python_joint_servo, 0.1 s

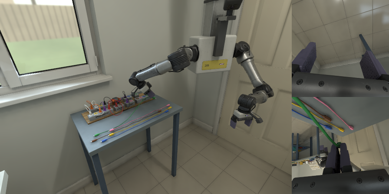R joints 98 22 112 113 -113 -94 -38, 192 -525 928, 1 63 -78, -100 3 1, 5. L joints 40 13 -62 95 41 -102 64, 449 9 765, 0 0 -100, 0 -100 0, 94. Torso joints 313. Base. Camera 1133 -693 1371, -90 12 -43, 15 99 -5
right.servo_j([1.704, 0.389, 1.948, 1.973, -1.965, -1.648, -0.665])
right.gripper.move(0.005)
left.servo_j([0.691, 0.222, -1.087, 1.653, 0.718, -1.780, 1.116])
left.gripper.move(0.094)
torso.move(0.313)
base.move(0.000, 0.000, 0.000)

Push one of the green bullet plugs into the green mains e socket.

right.servo_j([1.731, 0.379, 1.872, 2.063, -1.806, -1.614, -0.517])
right.gripper.move(0.000)
